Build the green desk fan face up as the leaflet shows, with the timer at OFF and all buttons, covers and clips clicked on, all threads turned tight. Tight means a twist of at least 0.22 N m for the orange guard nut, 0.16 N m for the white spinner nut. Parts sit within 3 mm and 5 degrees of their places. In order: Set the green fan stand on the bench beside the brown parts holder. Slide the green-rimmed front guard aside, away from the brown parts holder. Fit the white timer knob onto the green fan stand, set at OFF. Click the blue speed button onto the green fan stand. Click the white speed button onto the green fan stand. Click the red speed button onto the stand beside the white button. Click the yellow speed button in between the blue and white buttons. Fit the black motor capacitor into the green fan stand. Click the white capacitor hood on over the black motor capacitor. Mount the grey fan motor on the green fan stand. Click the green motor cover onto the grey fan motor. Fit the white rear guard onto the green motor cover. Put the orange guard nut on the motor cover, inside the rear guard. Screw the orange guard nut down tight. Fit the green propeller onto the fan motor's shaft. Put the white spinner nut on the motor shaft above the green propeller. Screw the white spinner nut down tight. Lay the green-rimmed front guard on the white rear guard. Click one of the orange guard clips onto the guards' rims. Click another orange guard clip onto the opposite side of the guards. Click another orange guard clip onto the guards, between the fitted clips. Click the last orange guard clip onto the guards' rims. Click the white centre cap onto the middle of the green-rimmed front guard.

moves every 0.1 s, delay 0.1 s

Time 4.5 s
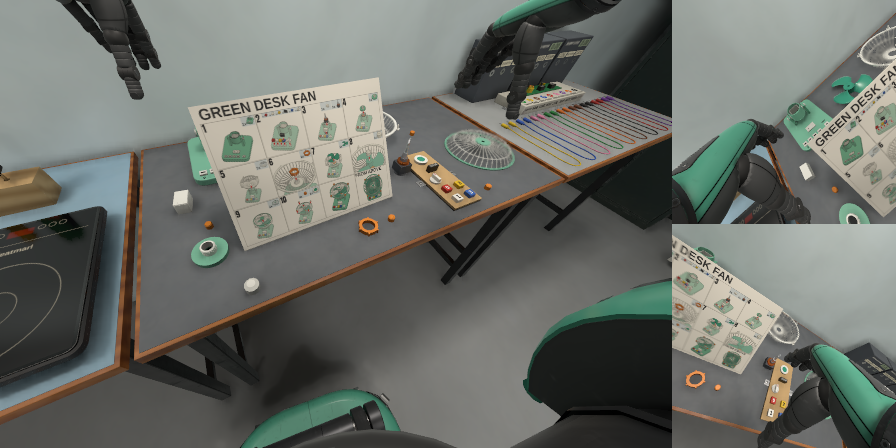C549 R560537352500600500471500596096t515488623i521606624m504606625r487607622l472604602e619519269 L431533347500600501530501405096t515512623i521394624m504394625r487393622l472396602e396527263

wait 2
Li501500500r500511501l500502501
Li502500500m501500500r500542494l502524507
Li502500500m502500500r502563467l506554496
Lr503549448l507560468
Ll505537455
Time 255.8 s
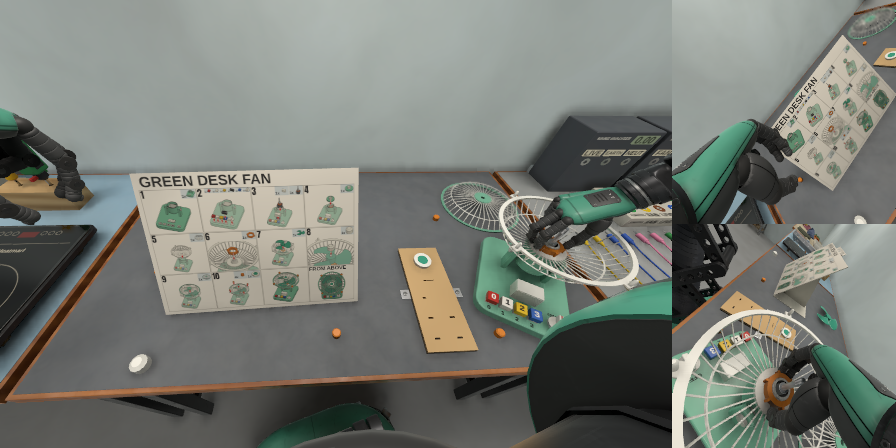C546 R620599332501600501401501511048t515517624i524578625m507581625r491540566l479539560e609501277 L417547302500600500470500405025t515473624i524433625m506433625r490460566l479461559e373528209

Rt500503500
R499499501500507500500t500503500
R499499500500521500500t500503500
R499499500500534501500i500498500m500497500e495482488
R499499499500539501500t501516497i499491499m499490498r499500498l500501498
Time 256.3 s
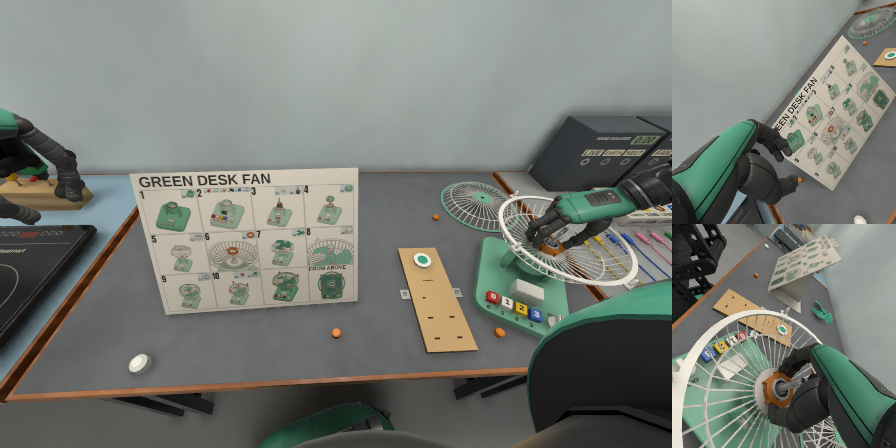C546 R619599332501600500405501530047t515519624i524580625m507582626r491540566l479539560e608497274 L417547302500600500470500405025t515473624i524433625m506433625r490460566l479461559e373528209

R499500499500539500500t503529492i499485498m499484496r500500497l500500497
R499499499500537500500t504533489i499485497m499483495r500500497
R499499500500537500500t505534489i499484497m500482495r500500497l501500497
R499499500500537500500r500500497
R499499499500530500500r500500497l501501498
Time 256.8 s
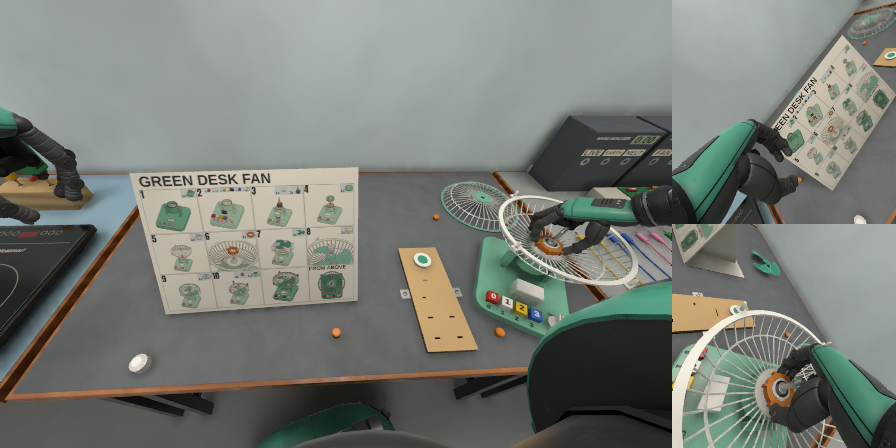C546 R619599332500600500439500580042t514521624i524576625m506580625r490540562l479539556e606490267 L417547302500600500470500405025t515473624i524433625m506433625r490460566l479461559e373528209

R499499499500516500500m499481495r500500497l500500498
Rt510533489i496483496m500488497l500500498
hold
Rt513533489m500487497r500501498l500501498
R499499501500503500500
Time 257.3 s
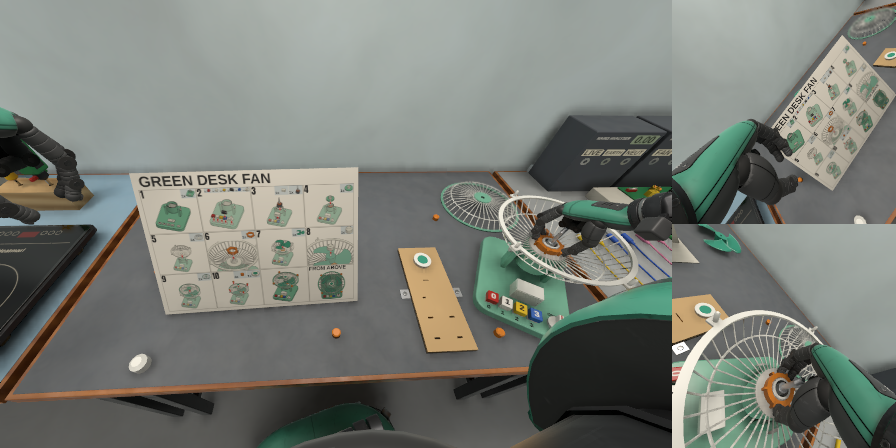C546 R619599332500600500463500593038t509523624i525576625m506576625r491540558l479540553e605487263 L417547302500600500470500405025t515473624i524433625m506433625r490460566l479461559e373528209

R499499501500510500500
R498499500500515500500t514533488r499501499l500501499
R498499500500517500500
R498499500500515500500
R498499500500509500500t516533488i496482496r500502499
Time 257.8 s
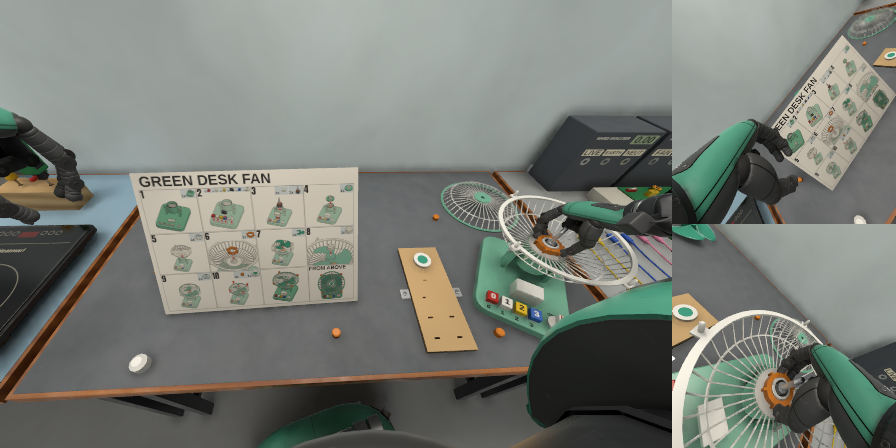C546 R619599332500600500484500599038t508523623i525576625m506576625r490541556l478541551e605486260 L417547302500600500470500405025t515473624i524433625m506433625r490460566l479461559e373528209

hold
Rt519533488m499487496
hold
R498499501500505500500t520533488
R498499501500511500500
R498499501501517500500t521534487
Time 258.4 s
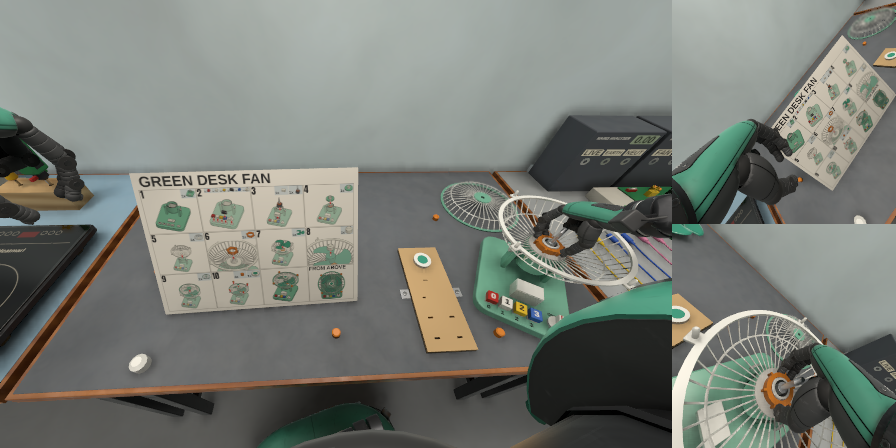C546 R619599332501600500488500599038t508523624i524576625m506576625r490543556l478541551e605486259 L417547302500600500470500405025t515473624i524433625m506433625r490460566l479461559e373528209

R498499501500519500500
R498499501500516501500
R498499501500510500500
hold
hold
